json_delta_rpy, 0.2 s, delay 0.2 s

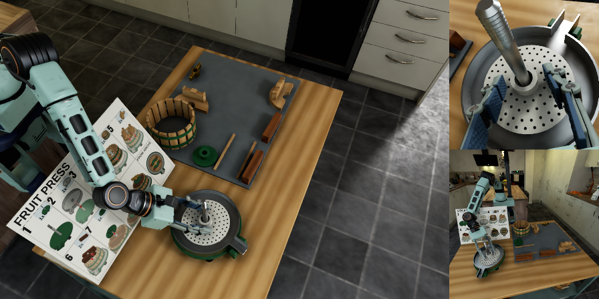R 757 -152 945, 65 32 -69, 44 -90 0, 58. Base. Camera 951 -506 1867, -19 53 -82, 94 33 0

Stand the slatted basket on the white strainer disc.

{"arm": {"position": {"x": -9.1, "y": -4.2, "z": 14.8}}}
